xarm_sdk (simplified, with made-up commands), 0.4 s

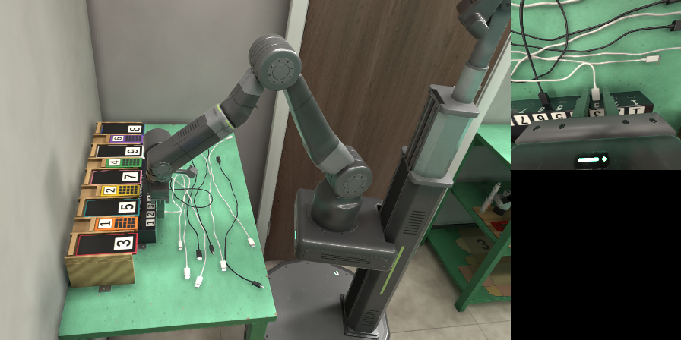R 579 110 37, 0 0 -100, -23 97 0, 24. Camera 335 989 895, -1 -79 -61, -99 -7 11
arm.set_servo_cartesian([579.2, 110.3, 36.6, -179.8, 0.1, -166.4])
arm.set_gripper_position(189)

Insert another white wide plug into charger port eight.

arm.set_servo_cartesian([556.4, 124.6, 65.9, -179.8, 0.0, -160.9])
